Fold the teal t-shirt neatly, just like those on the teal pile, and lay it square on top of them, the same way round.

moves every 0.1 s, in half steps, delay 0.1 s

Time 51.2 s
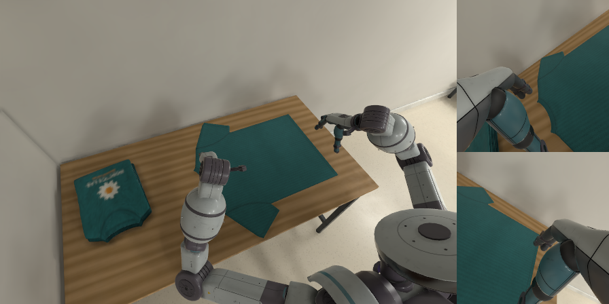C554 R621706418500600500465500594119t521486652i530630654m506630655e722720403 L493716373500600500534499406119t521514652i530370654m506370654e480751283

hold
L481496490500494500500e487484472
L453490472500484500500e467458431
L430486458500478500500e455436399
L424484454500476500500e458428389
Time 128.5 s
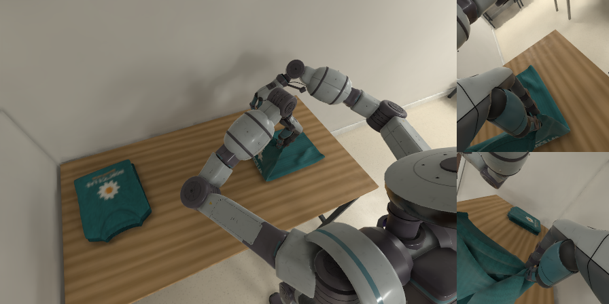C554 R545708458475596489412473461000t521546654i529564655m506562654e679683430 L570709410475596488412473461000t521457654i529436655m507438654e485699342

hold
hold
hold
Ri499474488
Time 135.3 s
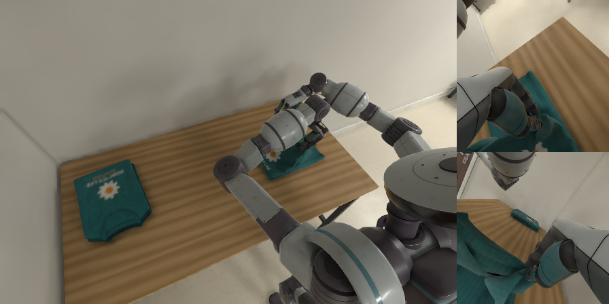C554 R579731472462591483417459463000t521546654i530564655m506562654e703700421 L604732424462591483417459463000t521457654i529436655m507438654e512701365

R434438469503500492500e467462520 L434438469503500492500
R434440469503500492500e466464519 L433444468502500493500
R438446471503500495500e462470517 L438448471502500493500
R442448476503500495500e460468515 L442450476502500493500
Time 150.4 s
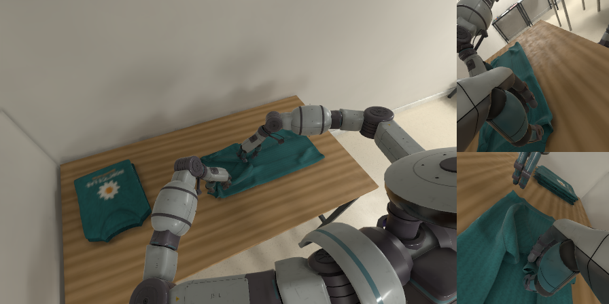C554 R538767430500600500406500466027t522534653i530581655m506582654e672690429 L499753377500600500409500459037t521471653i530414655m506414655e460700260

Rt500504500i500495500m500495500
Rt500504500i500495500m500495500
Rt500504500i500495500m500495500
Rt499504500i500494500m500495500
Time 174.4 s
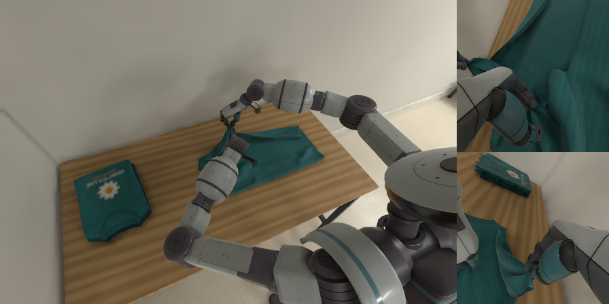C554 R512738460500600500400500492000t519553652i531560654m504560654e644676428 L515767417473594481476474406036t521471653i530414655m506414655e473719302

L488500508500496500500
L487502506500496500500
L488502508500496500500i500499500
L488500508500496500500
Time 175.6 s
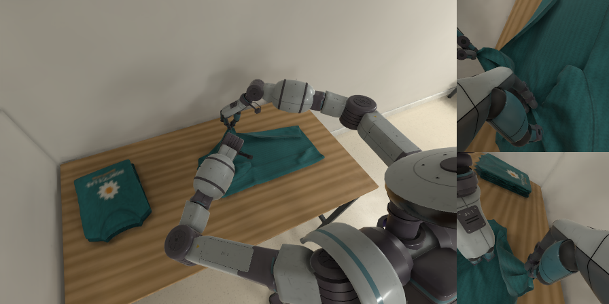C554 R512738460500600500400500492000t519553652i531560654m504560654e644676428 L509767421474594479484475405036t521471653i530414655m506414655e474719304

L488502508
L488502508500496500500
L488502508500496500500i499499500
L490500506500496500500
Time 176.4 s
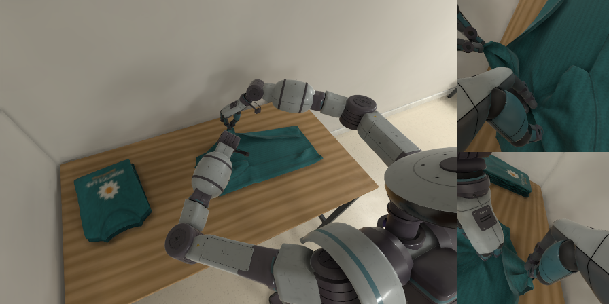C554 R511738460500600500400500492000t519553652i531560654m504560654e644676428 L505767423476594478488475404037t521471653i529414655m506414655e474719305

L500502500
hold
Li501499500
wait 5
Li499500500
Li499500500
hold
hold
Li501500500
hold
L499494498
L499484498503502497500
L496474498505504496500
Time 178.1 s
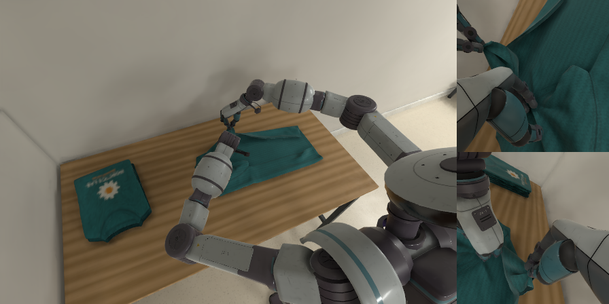C554 R511738460500600500400500492000t519554652i531560654m504560654e644676428 L505767423476594478488475404036t521471653i530414654m506414655e474719305

R497498500500502500500 L495472497503504495500
L494472492505510493500
L490472488505518493500
R497500500 L483472477503522492500
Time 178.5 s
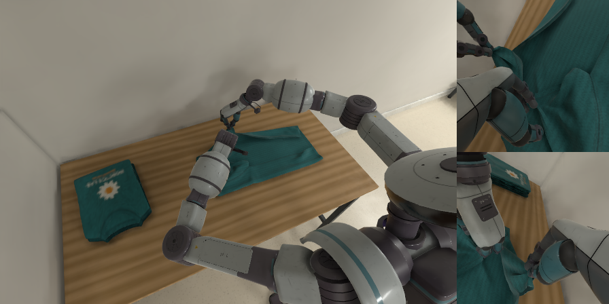C554 R511738460499600500400500493000t519554652i531560654m504560654e644676428 L504761423478596482483478404036t521471653i530414654m506414655e472717302

R496498498500502500500 L476470468505524490500
R496498498 L471472457505524490500
R496498498 L467472449505524490500e471466435
R493494495500504500500 L465472443504524489500
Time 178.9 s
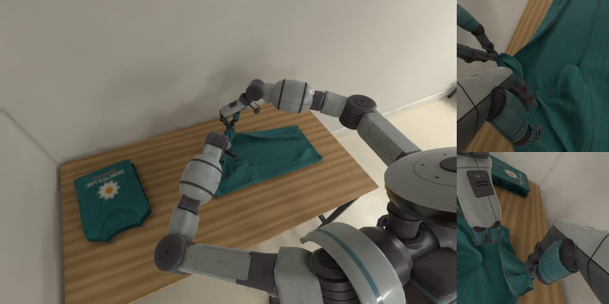C554 R511738460500600500400500494000t519554652i531560654m504560654e643675428 L500756417481598489467483407036t521471653i530414654m506414655e467713293

R489490493500508500500 L463476442502524490500
R483482486500512500500 L465484441502524490500
R476474478500514500500 L466490442505524490500
R471464472500514500500 L466496442502524490500
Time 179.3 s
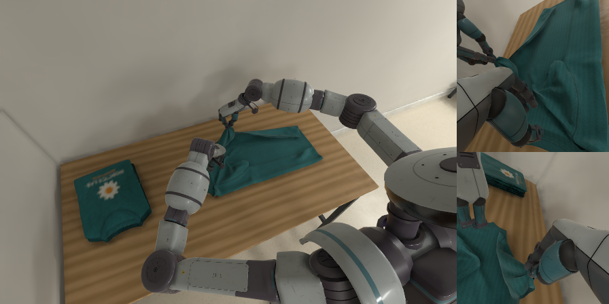C554 R508736459500600500400500499000t519553652i531560654m504560654e643674428 L493751406485599494450488414036t521471653i530414654m506414655e462706279

R469460466500514500500 L468500441501526492500
R469462464500514500500e482460497 L468502441499528493500
R472464464500514500500e485458497 L468504435499528493500
R477466464500512500500 L468506432499528493500
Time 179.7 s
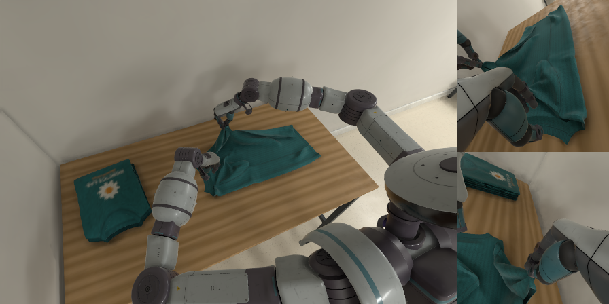C554 R502729452500600500400500509000t519554652i531560654m504561654e640667428 L486750394490600499435493425036t521471653i530414654m506414655e460701266

R489480465500512500500 L467508431498528491500
R495488467500514500500 L470506437496528493500
R504502468500514500500 L473504444498526494500
R509518464500512500500 L478504456498526494500
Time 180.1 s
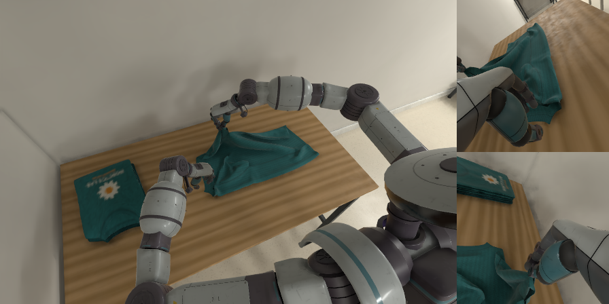C554 R499723445500600500402500519000t519554652i531560654m504561654e639661428 L480751380495600500421496439036t521471653i530414654m506414655e459695256

R513528460500512500500 L481506469499528493500
R516538454500512500500e514498504 L489506483498522494500
R517546452500512500500e514500504 L494504492497512497500
R517548449500512500500e513508502 L497500497
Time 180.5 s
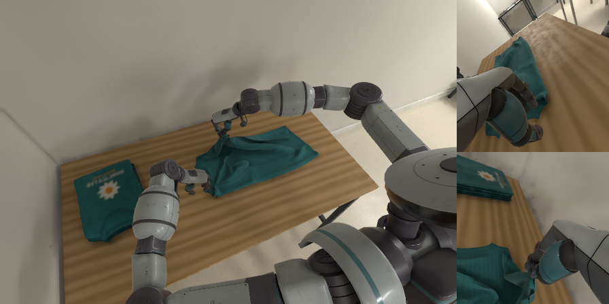C554 R502729437500600500404500528000t519554652i531560654m504561654e641660429 L476752374499600501411500454036t521471653i530414654m506414655e459694254

R518550448499512498500e510516502 L499500496
R518548450500514500500e507518502
R518552450500514500500e507522502 L500502497500502500500
R516544454500512500500e503520500 L499500498
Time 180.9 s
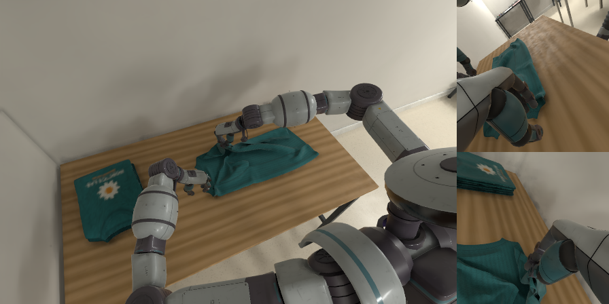C554 R505739427500600500407500536000t519554652i531560654m504561654e643663429 L476752373500600500410500456036t521471653i530414654m506414655e459695254

R516538457499510498500 L499500498500502500500
R516538460499508498500 L500500497
R516538460500508500500 L500500497
R516538460500508500500
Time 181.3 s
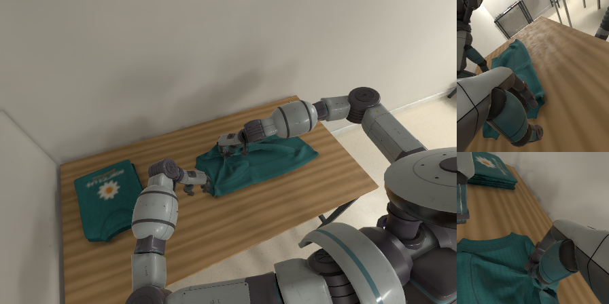C554 R509747418500600500410500543000t519554652i531560654m504561654e644667429 L476752372500600501410500457036t521471653i530414654m506414655e459694254

R516538460500508500500e497526497 L499500498500502500500
R514538461500508500500e497522497
R516536463500510500500e497522497
R517538462500510500500
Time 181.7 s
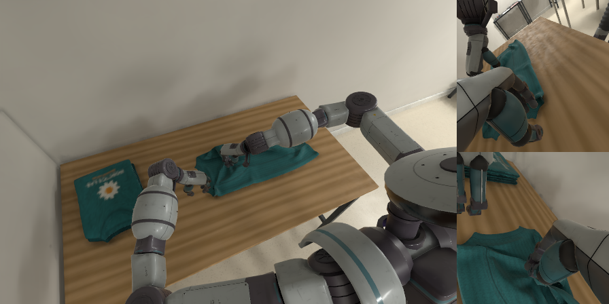C554 R512754410499600500413500549000t519554652i531560654m504561654e644673429 L476752372500600501409500458036t521471653i530414654m506414655e459694254

R517536464502508499500 L500500500498502501500
R511528472502506499500
hold
R502502496
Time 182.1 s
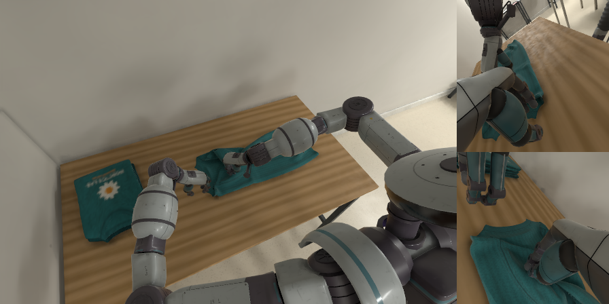C554 R515762403500600500416500554000t518554652i531560654m504561654e644679428 L476752372499600500409499459036t521471653i530414654m506414655e459694255

hold
R500500500
hold
hold
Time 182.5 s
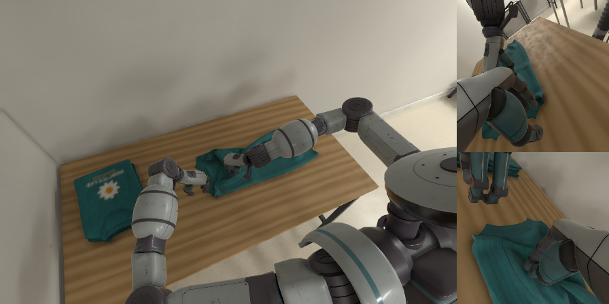C554 R515762402500600501416500554000t518554652i531560654m504561654e644679428 L476752372499600500409499459036t521471653i530414654m506414655e459695255

hold
hold
R504484523498492501500
R508468549498482501500e532462512
R512460563500478500500
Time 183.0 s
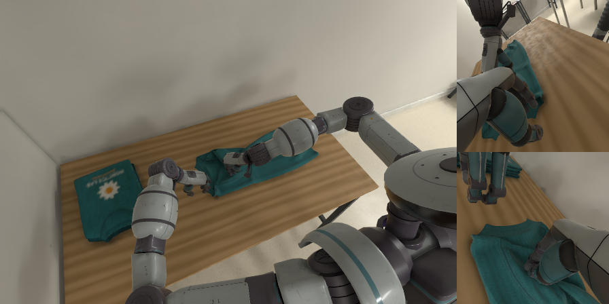C554 R515760405500600500414500551000t518554652i531560654m504561654e644678428 L476752372499600500409499459036t521471653i530414654m506414655e459695255

R512464561499476498500
R512468558497476500500
R514470556498476501500
R519476553500478500500e531468505
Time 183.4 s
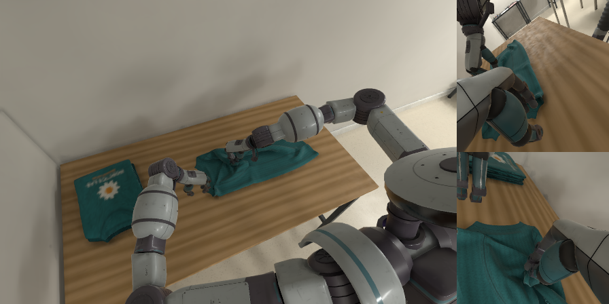C554 R518753417500600500407500536000t518554652i531560654m504561654e652669430 L476752372499600500409499459036t521471653i530414654m506414655e459695255

R520480551500478500500e528468505
R520482551498476501500
R522488550497476500500
R523484551500476500500
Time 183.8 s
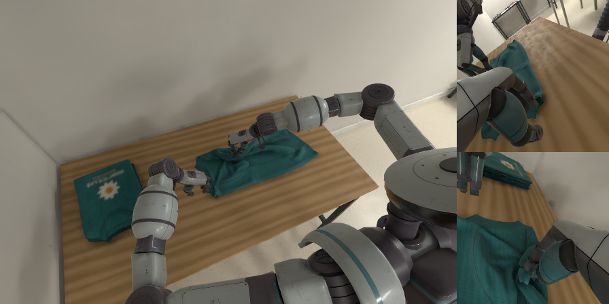C554 R522749427500600500402500520000t518555652i531560654m504561654e658664432 L476752372499600500409499459036t521471653i530414654m506414655e459695255

R526486552500476500500
R529490546500476500500
R528492542497476500500
R526496533499476498500e518516500
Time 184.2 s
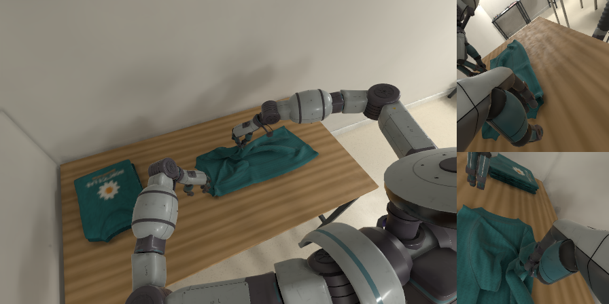C554 R527747437500600500400500503000t518555652i531560654m504561654e663664432 L476752372499600500409499459036t521471653i530414654m506414655e459695255

R521496524500476500500e513516500
R519500513500480500500e513516500
R521508506500486500500
R520516496499488498500
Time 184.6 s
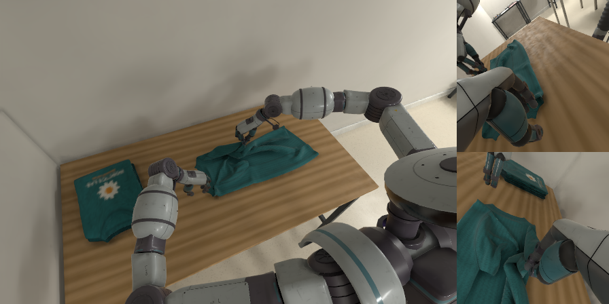C554 R531746442499600500401499489000t518555652i531560654m504561654e667668432 L476752372499600500409499459036t521471653i530414654m506414655e459695255

R521522490499488498500
R521530485500488500500
R522534479500488500500
R522542471500488500500
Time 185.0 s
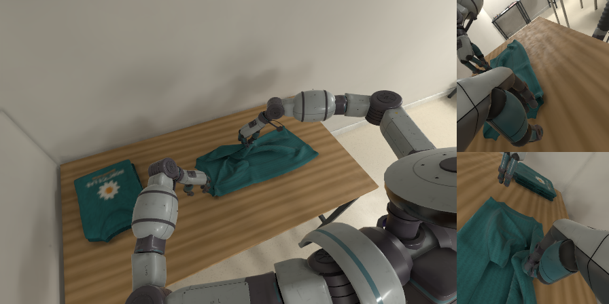C554 R536751439499600500402499479000t518555652i531560654m504561654e670672432 L476752372499600500409499459036t521471653i530414654m506414655e459695255

R523546465499488498500e516518497
R525550458499488498500
R522548455500490500500
R514534467500494500500
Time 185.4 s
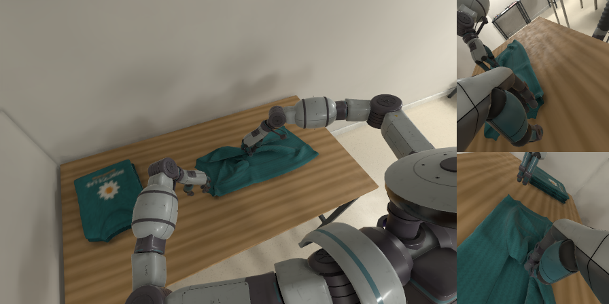C554 R541761432500600499404500471000t518555652i531560654m504561654e673676431 L476752372499600500409499459036t521471653i530414654m506414655e459694255

R505512488
hold
hold
hold
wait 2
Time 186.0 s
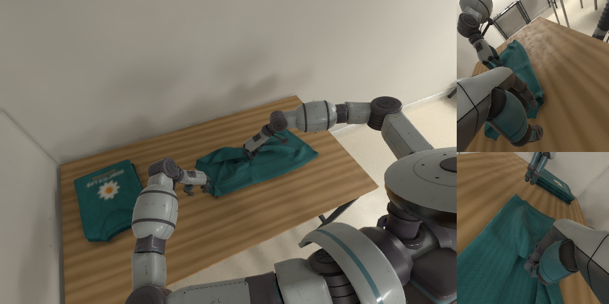C554 R542763429500600500405500469000t518555652i531560654m504561654e675679431 L476752372499600500409499459036t521471653i530414654m506414655e459694255

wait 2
R497500500t507525488i498482491m503492495
R495500497t505505496i499502499m502504498
R492500497t503483501i500516501m500515500
R492500497t504478502i500524500m499521500
Rt503475503m500518501
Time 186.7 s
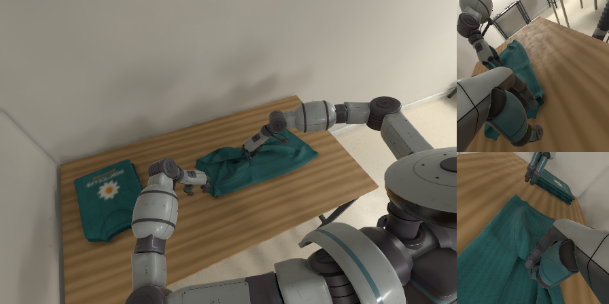C554 R541763429500600499405500469000t520550651i530568654m505570654e674679431 L476752372499600500409499459036t521471653i530414654m506414655e459694255

R496500498m501512500
R497496500
R499494498t500498500m501503500
R500494500
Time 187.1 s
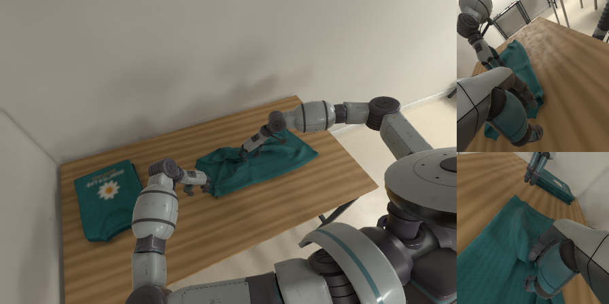C554 R540763428500600499405500469035t521530653i530586654m505585654e673679431 L476752372499600500409499459036t521471653i530414654m506414655e459695255

hold
hold
hold
R500492500500498500500 L501498523502498496500
R503482503 L503496547503498495500
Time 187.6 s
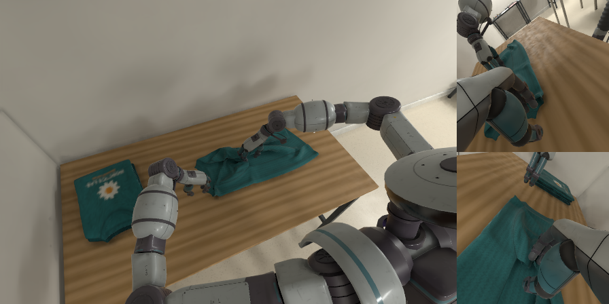C554 R540762428500600500405500469036t521530653i530586654m506586654e673679431 L476752372499600500409499459036t521471653i530414654m506414655e459694255

R508472509500496500500e510482502 L505496559503496492500
R517468517500496500500 L503496558503496495500e503522547
R526464528500494500500 L504496554503496495500
R537464537500494500500 L503494553505496493500
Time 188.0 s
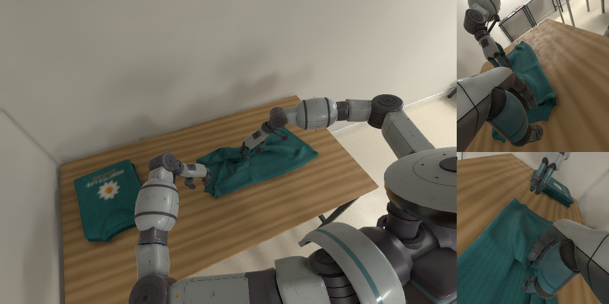C554 R542758430500600500406500467036t521530653i530586654m506586654e675676431 L477751382504600502410505456036t521471653i530414654m506414655e460700264

R546470545499492498500 L504496551505496493500
R549474551499492498500e537496497 L503496550505496493500
R551480554500492500500e534496497 L502498548503496495500
R552484555500492500500e534496497 L501500547503496495500
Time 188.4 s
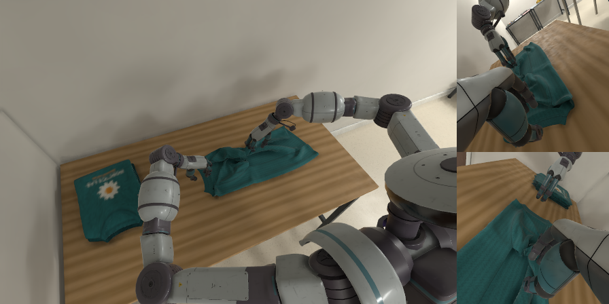C554 R550751439500600500407500462036t521530653i530586654m506586654e682675431 L478750393509599505412510454036t521471653i530414654m506414655e461705273

R554488554500492500500e531498497 L501498544503496495500
R552492555499492498500 L501500541505496493500
R552492555499492498500 L500498540505496493500
R552496555499492498500 L498502538503496495500
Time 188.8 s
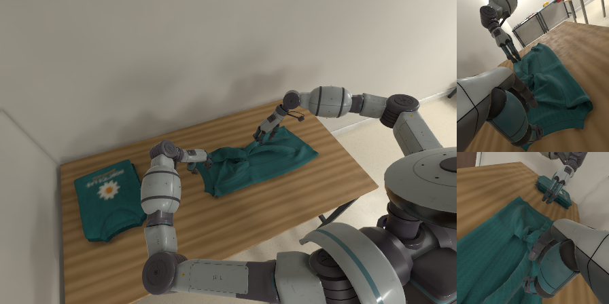C554 R561748450499600500410499457036t521530653i530586654m506586654e689675430 L478750402514599507413515452036t521471653i530414654m506414655e463708281

R554500557502492499500 L501504538505496496500
R552502555502492499500e516500497 L500504537505496496500
R554504554502492499500e516498497 L501508536503496495500
R552504555500494500500e512500498 L497510534503496495500
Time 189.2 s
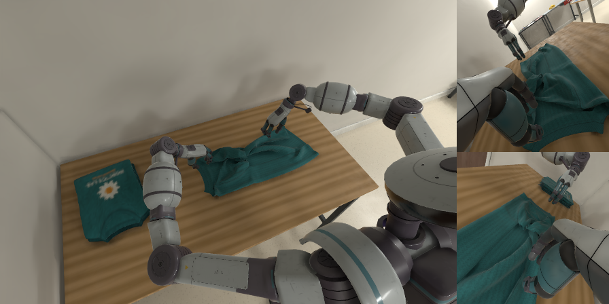C554 R572748461500600500413500451036t521530653i530586654m506586654e693677429 L478751410517598510416520450036t521471653i530414654m506414655e465711287

R552510555499492498500e506506498 L500512534505498496500
R552514555499492498500e502508499 L499512533505498496500
R550518552502492499500e497510500 L499516533503496495500
R545522546502494499500e499510498 L498518531503496495500
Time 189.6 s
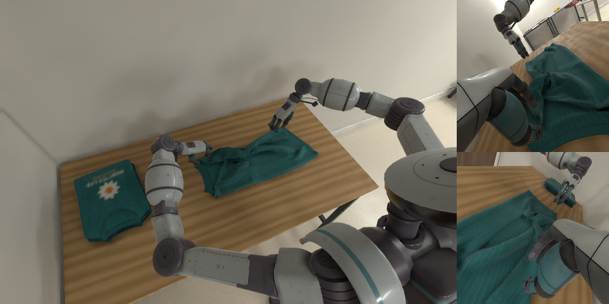C554 R583750472499600499415499447036t521530653i530586654m506586654e695678429 L478753417521597513417524449036t521471653i530414654m506414655e468713293

R535524538502494499500e490512501 L498518528505496496500
R528526529e490512501 L498520525505496496500
R518520521502496499500e488510502 L497518524505496496500
R512516514e493506501 L498520523503496495500
